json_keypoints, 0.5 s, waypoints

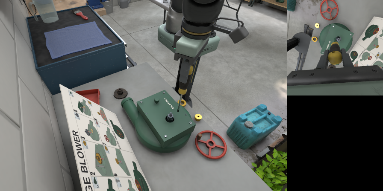R 427 506 325, 0 1 -100, 88 47 0, 32. Camera 704 757 629, -32 -59 -74, -87 50 -2
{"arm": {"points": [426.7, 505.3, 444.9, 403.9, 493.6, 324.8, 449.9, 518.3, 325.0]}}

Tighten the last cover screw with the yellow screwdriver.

{"arm": {"points": [488.8, 402.6, 448.7, 485.7, 393.5, 328.7, 490.7, 413.0, 328.8]}}
